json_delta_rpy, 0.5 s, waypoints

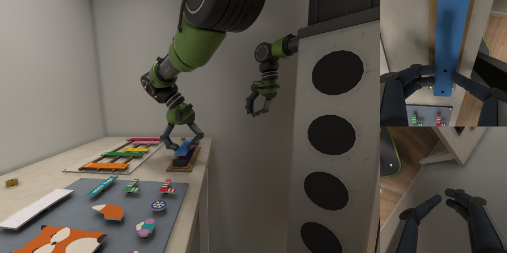R 277 -224 133, 53 0 -85, 85 0 53, 6, tips 0 -13 146, 12 11 147, -12 11 147. L 276 139 38, -1 -1 -100, -71 -71 1, 27, tips 0 22 129, 12 -22 131, -12 -22 131. Base. Camera -231 466 218, 80 -57 -17, -58 -81 -3

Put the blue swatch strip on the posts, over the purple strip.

{"right": {"thumb": {"thumb_x": 0.0, "thumb_y": -0.3, "thumb_z": 0.1}, "index": {"index_x": 0.0, "index_y": -0.8, "index_z": -0.8}, "middle": {"middle_x": 0.0, "middle_y": -0.8, "middle_z": -0.8}}, "left": {"position": {"x": 0.0, "y": -0.1, "z": -12.3}, "rotation": {"roll": -0.1, "pitch": 0.1, "yaw": 0.0}, "grip": 0.10, "thumb": {"thumb_x": 0.0, "thumb_y": -7.0, "thumb_z": -3.2}, "index": {"index_x": 0.0, "index_y": 4.2, "index_z": -1.6}, "middle": {"middle_x": 0.0, "middle_y": 5.0, "middle_z": -2.1}}, "base": {"forward": 0.0, "left": -0.1, "turn_left": 0.0}}
